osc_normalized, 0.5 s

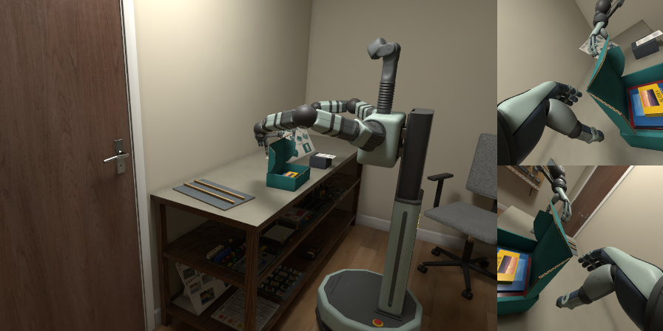R 584 -155 996, 1 38 -92, 56 76 32, 72, tips 12 -3 104, 17 81 105, 4 81 105, -11 82 102. L 576 139 994, 0 -39 -92, -60 74 -31, 71, tips 13 3 105, 18 -81 105, 3 -81 105, -11 -81 102. Base. Camera -178 1650 1413, 47 -83 -29, -87 -50 2

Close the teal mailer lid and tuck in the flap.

[-0.087, 0.201, -0.117, 0.165, 0.102, -0.312, -0.54, 0.002, 0.029, 0.000, 0.000, -0.037, 0.003, 0.000, -0.027, 0.000, 0.000, -0.034, 0.000, -0.094, -0.209, -0.114, -0.171, 0.093, 0.332, -0.60, -0.001, -0.023, 0.001, 0.000, 0.022, 0.003, 0.000, 0.036, 0.000, 0.000, 0.037, 0.000, 0.000, 0.000, 0.000]
